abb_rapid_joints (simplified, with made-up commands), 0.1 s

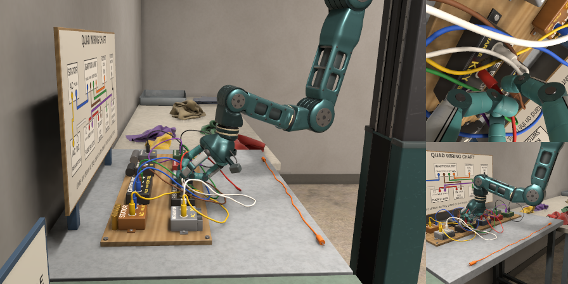R joints -18 8 101 -2 -102 14, 522 117 956, 73 6 -68, 68 5 73, 14, tips 0 15 130, 12 7 152, -14 8 152. Torso joints 811. Base. Camera 551 1150 1310, -10 -97 -24, -100 9 3
MoveAbsJ [-18.5,7.8,101.4,-1.6,-102.3,13.6], v10, fine, tool0;
g_MoveTo 14.0;
Set_thumb [0.0,15.3,130.1];
Set_index [12.3,7.1,151.8];
Set_middle [-14.2,8.2,152.4];
Set_torso [811.0];
Set_base [0.0,0.0,0.0];

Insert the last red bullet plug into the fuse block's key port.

MoveAbsJ [-19.1,6.3,104.6,-2.0,-103.4,14.0], v150, fine, tool0;
g_MoveTo 14.9;
Set_thumb [0.0,14.1,131.9];
Set_index [14.7,8.2,152.0];
Set_middle [-14.8,8.2,151.7];
